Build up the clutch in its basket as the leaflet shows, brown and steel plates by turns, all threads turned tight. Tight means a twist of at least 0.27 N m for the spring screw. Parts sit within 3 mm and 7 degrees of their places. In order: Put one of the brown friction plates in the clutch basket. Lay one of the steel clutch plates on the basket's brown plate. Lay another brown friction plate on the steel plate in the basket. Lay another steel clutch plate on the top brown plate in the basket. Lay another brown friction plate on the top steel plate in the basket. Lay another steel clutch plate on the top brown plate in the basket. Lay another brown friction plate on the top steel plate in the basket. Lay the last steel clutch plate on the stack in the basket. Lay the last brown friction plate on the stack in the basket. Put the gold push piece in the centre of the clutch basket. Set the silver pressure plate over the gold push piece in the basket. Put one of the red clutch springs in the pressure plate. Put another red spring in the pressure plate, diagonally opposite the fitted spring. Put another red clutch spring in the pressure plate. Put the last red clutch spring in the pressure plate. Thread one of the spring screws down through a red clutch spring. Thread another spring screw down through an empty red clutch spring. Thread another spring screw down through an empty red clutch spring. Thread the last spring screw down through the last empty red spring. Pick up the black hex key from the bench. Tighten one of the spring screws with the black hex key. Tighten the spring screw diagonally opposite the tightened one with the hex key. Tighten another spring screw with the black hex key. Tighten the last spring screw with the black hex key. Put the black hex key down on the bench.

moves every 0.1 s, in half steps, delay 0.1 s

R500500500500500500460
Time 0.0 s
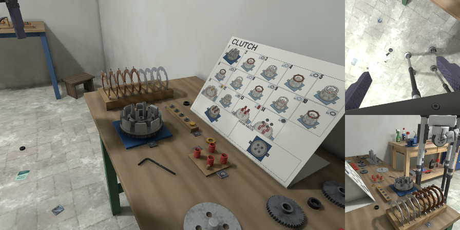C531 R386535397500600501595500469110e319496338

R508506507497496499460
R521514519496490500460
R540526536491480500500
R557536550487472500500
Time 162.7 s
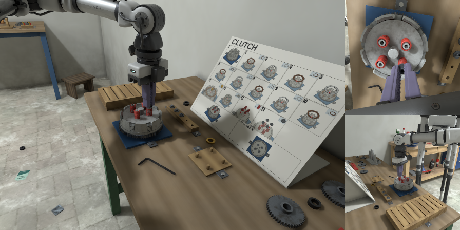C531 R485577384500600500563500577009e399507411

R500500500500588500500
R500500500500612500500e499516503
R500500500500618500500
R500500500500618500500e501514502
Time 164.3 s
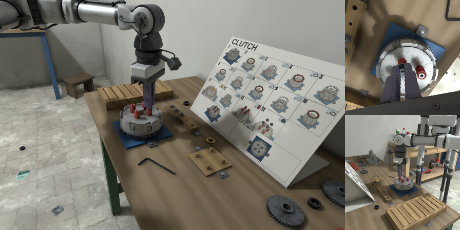C531 R486577384501600500444500417009e398518412

R498500501500620500500
R498500501502618499500e500506500
R499500503502618499500
R499500503502618499500e500504500
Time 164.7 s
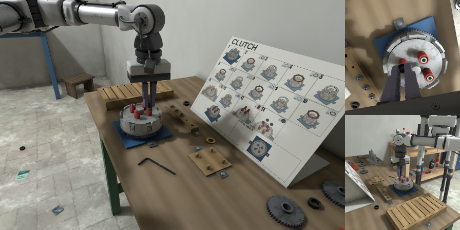C531 R486577384501600500401501484009e398520412

R499500503501620502500
R499500503501620502500e503502501
R499500503500618500500
R501500502502618499500e498504501
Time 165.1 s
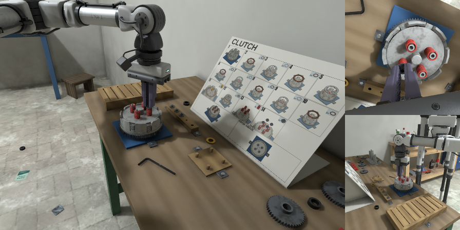C531 R485577384500600500421500562008e398521412

R501500502502618499500
R501502502500620500500e498504501
R501502502500612500500
R500502500500574500500
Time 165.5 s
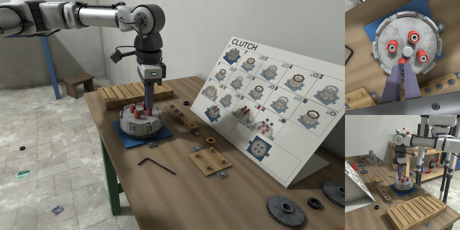C531 R485577384501600500491500600008e398522412

hold
hold
R500502500500500500500
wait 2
R500502500500500500510
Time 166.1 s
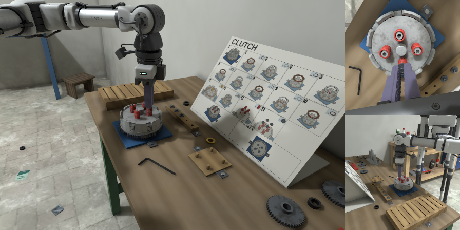C531 R485577384501600500514500599008e398523412

R500502500500500500507
hold
hold
R500500500500474500500
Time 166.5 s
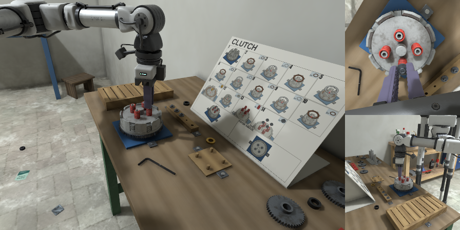C531 R485577384501600500514500599015e398523412

R500498500500432500500e502488499
R500498500500396500500
R500500500500384500500
R500500500500382500500e502492499
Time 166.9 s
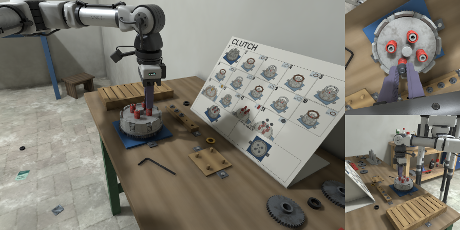C531 R485577384501600500456500590015e398522412

R500500500500382500500
R500500500500380500500
R500500500500380500500e500496500
R501500502500382500500
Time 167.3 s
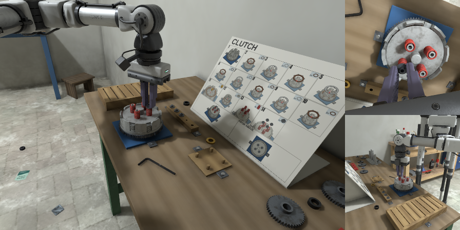C531 R485577384500600500404501529015e398521412

R500500500500382500500e497484499
R500502500500382500500
R500500500500380500500
R500498500500380500500e502494499
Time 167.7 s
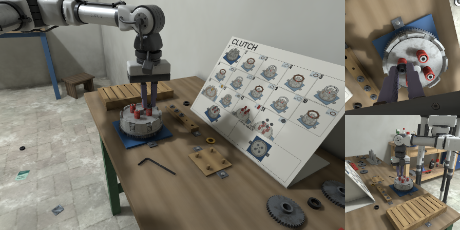C531 R486577384501600500413501450015e398519412

R500500500500382500500
R500500500500382500500e497484499
R500500500500382500500
R500500500500380500500
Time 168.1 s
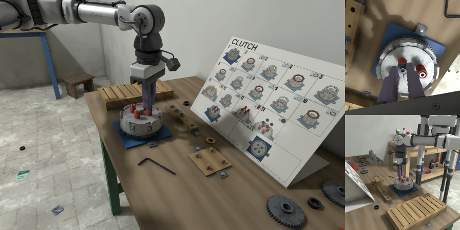C531 R485577384501600500477500403015e398516412

R500500500500382500500e502490499
R500500500500382500500
R500500500500382500500e499480498
R500500500500380500500
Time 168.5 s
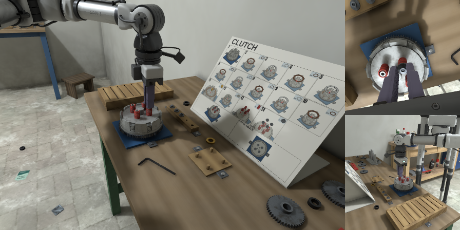C531 R485577384501600500555500417015e398514412

R500500500500380500500
R500500500499382498500e499490498
R500500500499382498500
R500500500500382500500e501480497
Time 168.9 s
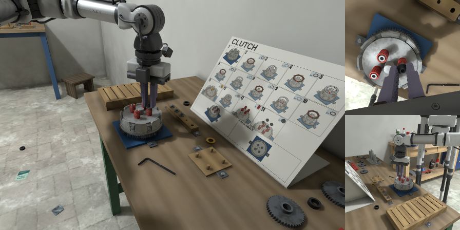C531 R485577384501600501599499483015e398512411

R500500500500380500500
R500500500500380500500
R500500500500382500500e499484498
R500500500500406500500
